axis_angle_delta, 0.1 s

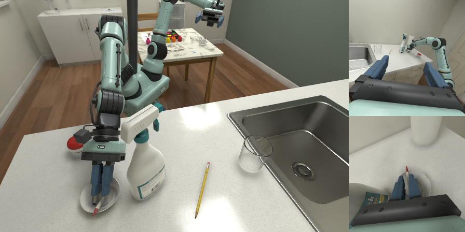R 320 -682 56, 33 -68 -65, -90 -43 0, 15. L 279 91 282, 14 -99 -7, -99 -14 8, 94. Camera 579 -776 487, -36 66 -66, 87 48 1

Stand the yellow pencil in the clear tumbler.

right position: -1.7 3.6 4.1; rotation: 0.44 0.21 -0.87 2.3
left position: 0.0 0.0 0.0
